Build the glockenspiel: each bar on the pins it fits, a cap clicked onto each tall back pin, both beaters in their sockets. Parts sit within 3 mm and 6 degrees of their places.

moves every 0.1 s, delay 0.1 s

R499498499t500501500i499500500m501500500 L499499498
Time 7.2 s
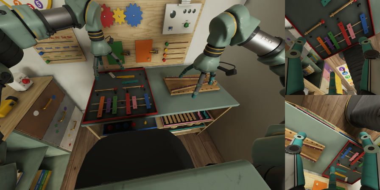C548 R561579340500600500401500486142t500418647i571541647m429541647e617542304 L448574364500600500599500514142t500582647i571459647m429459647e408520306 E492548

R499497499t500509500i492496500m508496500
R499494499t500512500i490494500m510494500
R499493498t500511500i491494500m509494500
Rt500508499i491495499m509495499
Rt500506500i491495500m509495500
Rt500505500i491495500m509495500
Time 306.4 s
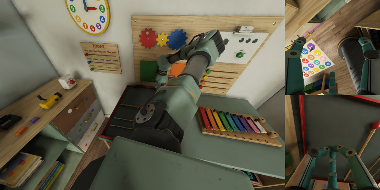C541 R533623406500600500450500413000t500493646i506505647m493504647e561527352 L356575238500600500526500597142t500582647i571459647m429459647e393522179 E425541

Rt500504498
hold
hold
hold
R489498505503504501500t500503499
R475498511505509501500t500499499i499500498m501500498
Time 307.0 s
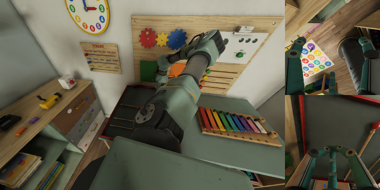C541 R533623406500600500449500414000t500493646i506505647m493505647e561527352 L356576238500600500526500597142t500582647i571459647m429459647e393522179 E425541

R458498519509515502500t500492500i506504499m494504499
R448498523511519502500t500487500i511507500m489507500
R442499526513520502500t500488501
R439498527513521502500
R439498528513521503500
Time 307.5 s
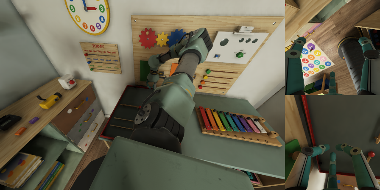C541 R512623416500599515430511429024t500480646i516511647m483511647e549526360 L356576238500600500526500597142t500582647i571459647m429459647e394522179 E425541

R439498529514522503500i501500500m499500500
R439498528514522503500
R440499528514522503500
R447500525514522503500t500501500i500499500m500499500
R457505523513521503500
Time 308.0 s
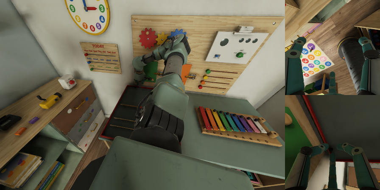C541 R487623428504594533412519456025t500480647i517511647m482511647e535535369 L356576238500600500526500597142t500582647i571459647m429459647e394522179 E425541

R467516524510516502500
R475527526
R485530522
R494525515
R499514507
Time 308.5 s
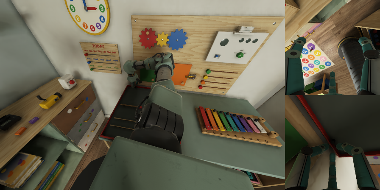C541 R477632438508592539407520471024t500480647i517510647m482510647e526555373 L356576238500600500526500597142t500582647i571459647m429459647e394522178 E425541

R501506502
hold
hold
hold
hold
R501498499t500502501i499499500m502499501
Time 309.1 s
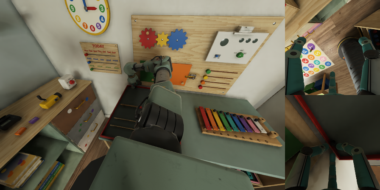C541 R477634439508591540407521471024t500480647i517510647m482510647e525557373 L356576238500600500526500597142t500582647i571459647m429459647e394522178 E425541

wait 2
Rt500502500m502499500
Rt500503500m502499500
Rt500503500m502499500
Rt500503500m502499500
Rt500504499m503499500
Rm503498499
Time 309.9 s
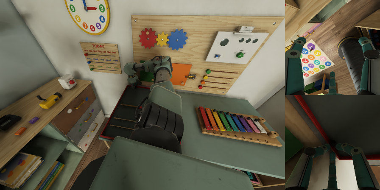C541 R477634439508591540407521471016t500487647i516510647m487508648e525556373 L356576238500600500526500597142t500582647i571459647m429459647e394522178 E425541

Rm503498499
Rm503498499
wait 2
R502507504
R503516508
R503519509
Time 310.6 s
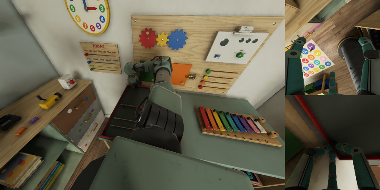C541 R478636440508591540407521471012t500488647i516510647m490506647e524558374 L356576238500600500526500597142t500582647i571459647m429459647e394522178 E425541

R502515506
R501507500
R500503495
R500501491m499500500
R500500489
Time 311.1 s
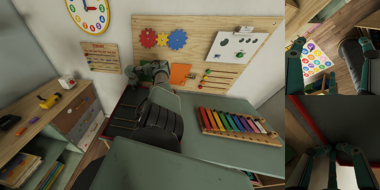C541 R478641441508591540407521471012t500489646i516510647m490505647e523562374 L356576238500600500526500597142t500582647i571459647m429459647e394522178 E425541

R499499487
R498499487m500501500
R498499487
R499499487m501502500
R499499487
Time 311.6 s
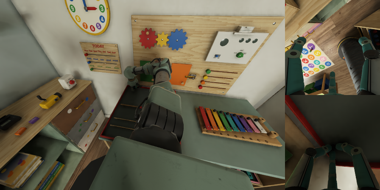C541 R477641436508591540407521471013t500489646i516510647m489506647e525559373 L356576238500600500526500597142t500582647i571459647m429459647e394522178 E425541

R499499487m502501500
R498499488
R499499490
R499499493
hold
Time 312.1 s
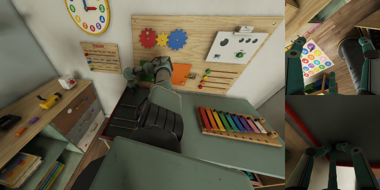C541 R476641432508591540407521471012t500489646i516510647m490507647e525557373 L356576238500600500526500597142t500582647i571459647m429459647e394522179 E425541

hold
R501499498
hold
hold
hold
R500487495m500499500
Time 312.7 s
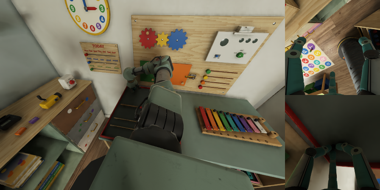C541 R476641432508591540407521471012t500489646i516510647m490507647e526556373 L356576238500600500526500597142t500582647i571459647m429459647e394522179 E425541

R499476492499501501500m500499500
R499472493496506503500t500498500i501501500m499501500
R500477497492512504500t500492500i505503500m492504500
R501486500489516506500t500492500i503502500
R501492503487518506500i500499500
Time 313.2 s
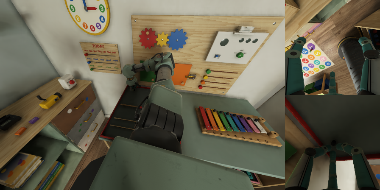C541 R476634430508593535404516477019t500484646i518511647m487508647e526553373 L356576238500600500526500597142t500582647i571459647m429459647e394522179 E425541

R501495503486518507500i498499500
R502495504486518507500
R502496504487518507500
R502496504487518506500
R502497504488516506500
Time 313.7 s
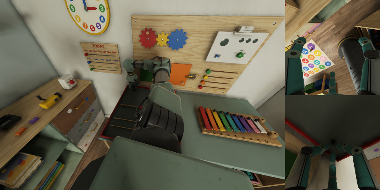C541 R476632431505599514400505501024t500480646i517510647m483510647e522561374 L356576238500600500526500597142t500582647i571459647m429459647e394522178 E425541

R502498503489514505500
R502498502492511504500
R502499501495508502500
hold
R501498499499502501500
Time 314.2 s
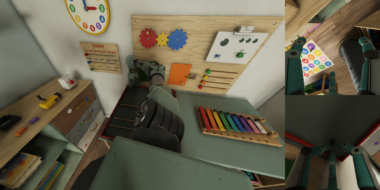C541 R476632432500600500402500518024t500480646i517510647m483510647e516567374 L356576238500600500526500597142t500582647i571459647m429459647e394522178 E425541

hold
hold
hold
R501508498
R501517498
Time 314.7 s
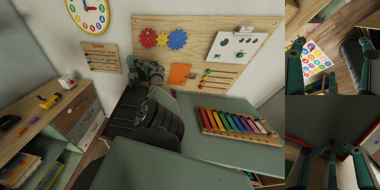C541 R476633432500600500402500519024t500480646i517510647m483510647e516567374 L356576238500600500526500597142t500582647i571459647m429459647e394522178 E425541

R501525497
R501525498
R501519498
R501512498
R501505498
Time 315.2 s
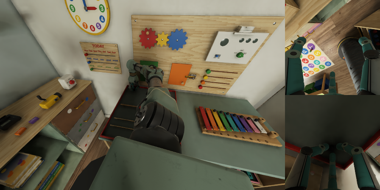C541 R476642432500600500402500519024t500480646i517510647m483510647e514572373 L356576238500600500526500597142t500582647i571459647m429459647e394522178 E425541

hold
hold
hold
Rt500504500i496498500m504498500
Rt500505500i495497500m504497500
Rm504497500
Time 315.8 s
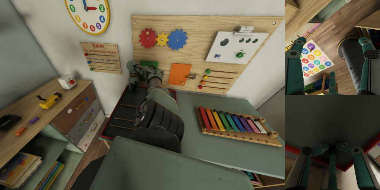C541 R476643432500600500402500519019t500483647i515509647m485509647e514572373 L356576238500600500526500597142t500582647i571459647m429459647e394522178 E425541

Rt500505500i495497500m505497500
Rt500505500i495497500m505497500
Rt500505500i495497500m503499500
Rt500503498i495497497m505497497
R501498499t500509495i487492492m513492492
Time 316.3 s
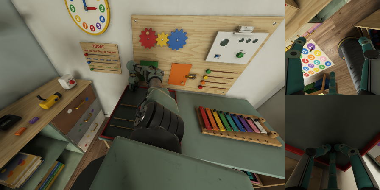C541 R476643432500600500402500519012t500487647i511507648m487508648e514572373 L356576238500600500526500597142t500582647i571459647m429459647e394522178 E425541

Rt500514491i481488486m520488486
Rt500516491i480488486m520488486
Ri481489487
hold
hold
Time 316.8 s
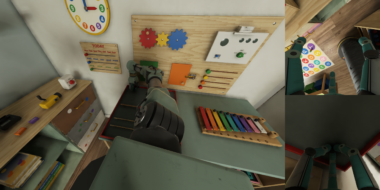C541 R476643432500600500402500519009t500487646i510506646m489507646e514572373 L356576238500600500526500597142t500582647i571459647m429459647e394522178 E425541

R501488497m518488488
R502476496
R503461491
R505452483
R507453470
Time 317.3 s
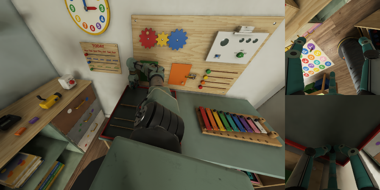C541 R477633430500600500402500519009t500487646i510506646m489507646e519565374 L356576238500600500526500597142t500582647i571459647m429459647e394522178 E425541

R509461458e537436495
R510475448
R512487443
R512495447
R510498457
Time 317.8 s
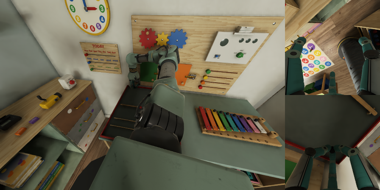C541 R480623412500600501402500519009t500487646i510506646m489507646e532539370 L356576238500600500526500597142t500582647i571459647m429459647e394522178 E425541

R507499472
Ri482488487m517487488
hold
hold
hold
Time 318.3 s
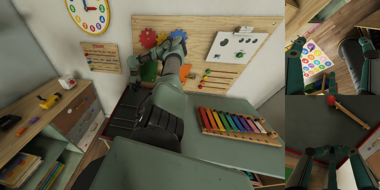C541 R482623405500600500402500519009t500487646i509506646m489506646e535534368 L356576238500600500526500597142t500582647i571459647m429459647e394522179 E425541

Ri484488488m518488488 B499500497
B495499490
B490499478
B483499465
B478499453
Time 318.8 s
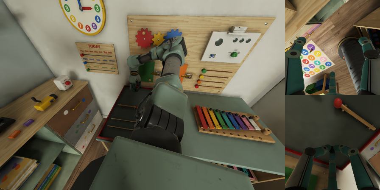C541 R483623405500600500402500519009t500487646i510506646m489506646e536534368 L356576238500600500526500597142t500582647i571459647m429459647e395522178 E425541

B473498443
B470498434
B466498427
B463498421
B461498418
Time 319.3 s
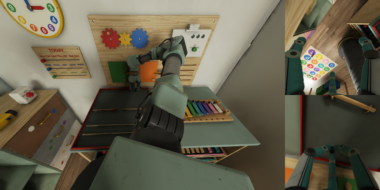C541 R482623405500600500402500519009t500487646i510506646m489506646e536534368 L356576238500600500526500597142t500582647i571459647m429459647e394522178 E425541

B461499416
B461499416
B462499418
B464498423
B468498429
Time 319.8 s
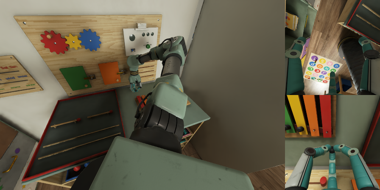C541 R482623405499600500402499519009t500487646i510506646m489506646e535534368 L356576238500600500526500597142t500582647i571459647m429459647e393522178 E425541

B471498436
B475499446
Rt500516491i485488489 B480499457
B486499468
B491499480
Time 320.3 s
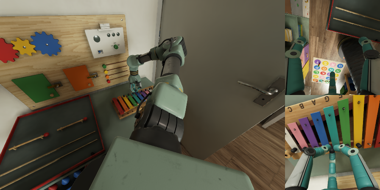C541 R481623405499600500402499519009t500487646i510505646m489506646e534534368 L355575238500600500526500597142t500582647i571459647m429459647e393522179 E425541

R499499499500500499500
Rm517487488
hold
R501498499
hold
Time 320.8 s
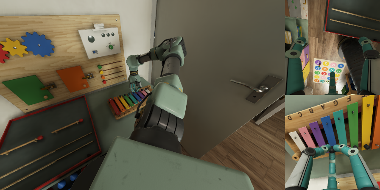C541 R482623405500600500402500519009t500487646i510505646m489506646e535535368 L356576238500600500526500597142t500582647i571459647m429459647e394522179 E425541

hold
hold
hold
hold
hold
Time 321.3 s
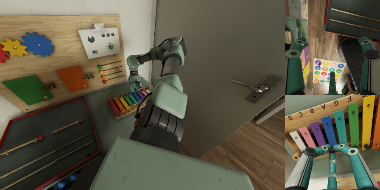C541 R482623405500600500402500519009t500487646i510505646m489506646e535534368 L356576238500600500526500597142t500582647i571459647m429459647e394522178 E425541

Rt500517490
hold
hold
R494493497500499500500
R485488494500497500500
R468488489500494500500
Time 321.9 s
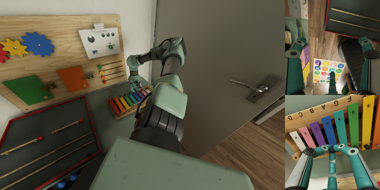C541 R481623405500600500402500518009t500487646i510505646m489506646e534535369 L356576238500600500526500597142t500582647i571459647m429459647e394522178 E425541

R453492485500491500500
R441497481500488500500
R438499480500487500500
R438499481500488500500e458590509
R439499482501488501500
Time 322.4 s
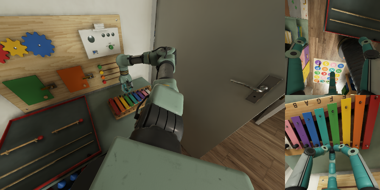C541 R460621399501600499400501504009t500487646i510505646m489506646e524556374 L356576238500600500526500597142t500582647i571459647m429459647e394522179 E425541

R438498482501487501500
R440501482501486500500
R452509485501489500500t499517490i486488490m516487489
R467517489
R484519494
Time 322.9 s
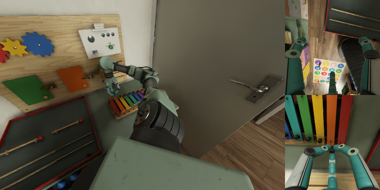C541 R437623392500600499401500487009t500487646i510505646m489505646e503577372 L356576238500600500526500597142t500582647i571459647m429459647e394522178 E425541

R494515497
R499508498
R501503499
hold
R501499499
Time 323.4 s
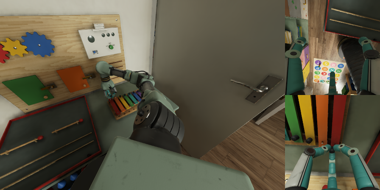C541 R434628391500600500401500486009t500487646i510505646m489505646e501580371 L356576238500600500526500597142t500582647i571459647m429459647e394522178 E425541

R501499499
hold
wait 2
R497497496
R494497493
R494498492
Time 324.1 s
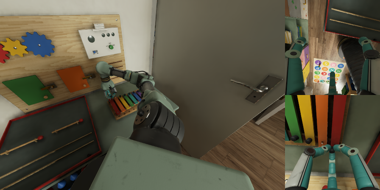C541 R433628391500600500401500486009t500487646i510505646m489505646e500580371 L356576238500600500526500597142t500582647i571459647m429459647e394522178 E425541

R496499494
R499500497
hold
hold
R501499499
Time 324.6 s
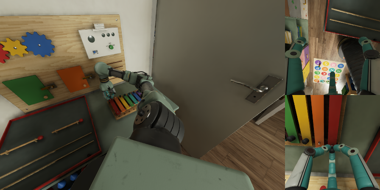C541 R432629389500600500401500486009t500487646i510505646m489505646e499581371 L356576238500600500526500597142t500582647i571459647m429459647e394522178 E425541

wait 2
R501500499
R500502499
R500504499
R500504499
R501505499
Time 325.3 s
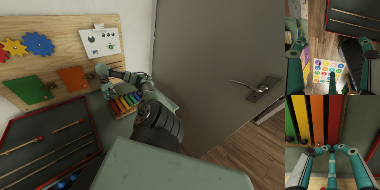C541 R432630390500600500401500486009t500487646i510505646m489505646e499582371 L356576238500600500526500597142t500582647i571459647m429459647e394522178 E425541

R501505499
R501505499e496509497
R501504499t499518490
R501503499
hold
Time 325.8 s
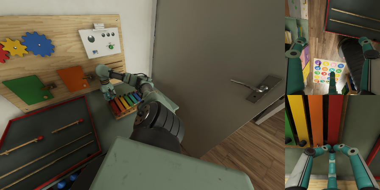C541 R432632390500600500401500486009t500487646i510505646m488505646e499584370 L356576238500600500526500597142t500582647i571459647m429459647e394522178 E425541

hold
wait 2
Rt500509495i493494496m509493495
Rt500499500i499500500m501500500
Rt500498500i501501500m499501500
Rt500498500i502501500m498501500
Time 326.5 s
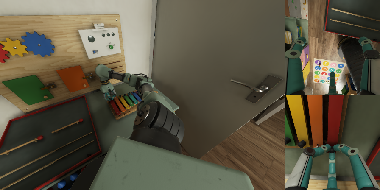C541 R432633390500600500401500486012t500485646i511506646m487506647e499584370 L356575238500600500526500597142t500582647i571459647m429459647e394522178 E425541

Rt500497499i503502499m497501499
Rt500496500i505503500m496502500
Rt500496500i505503500m496503500
Rt500498501
R501496499m499502500
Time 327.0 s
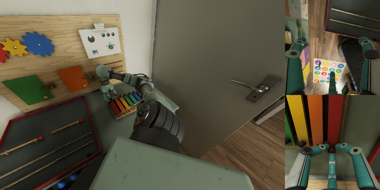C541 R432633390500600500401500486023t500480646i516509646m483509646e499584370 L356575238500600500526500597142t500582647i571459647m429459647e394522178 E425541

R501493499
R501489499
R501486499
R501487500
hold
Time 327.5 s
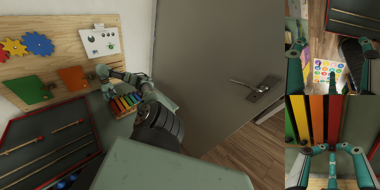C541 R432629390500600500401500486024t500480647i517509646m483510646e499582371 L356575238500600500526500597142t500582647i571459647m429459647e394522178 E425541

R501495499
hold
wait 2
Rt500505500i497499500m503498500
Ri496498500m504498500
Rt500506499m504498500
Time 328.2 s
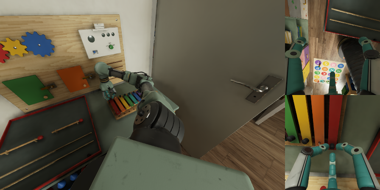C541 R432629390500600500401500486019t500484647i515509646m485509646e499581371 L356575238500600500526500597142t500582647i571459647m429459647e394522178 E425541

Rt500506500i496498500m504498500
Rt500505500i496498500m504498500
Rt500504500i496498500m504497500
Rt500505500i496498500m504497500
Rt500505500i496498500m504497500
